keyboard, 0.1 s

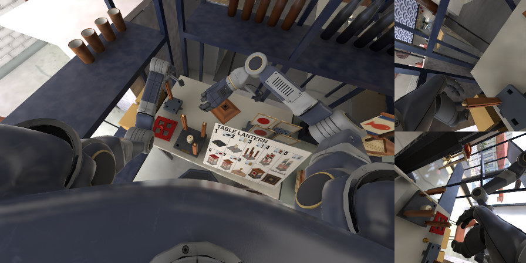R 43 495 345, -44 82 36, -63 0 -78, 35, tips 15 22 124, 24 72 125, 6 72 126, -10 41 65, -22 40 59. L -176 590 578, -39 90 16, -40 -1 -92, 36, tips 15 -21 124, 24 -72 125, 6 -72 125, -10 -40 66, -21 -39 59. Base. Head 8 67. Camera 807, 0 92 39, 100 0 0

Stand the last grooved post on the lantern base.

R> d22 r8 w2 e3 l1 x1 ring 0 -1 1 L> a2 f6 w1 x1
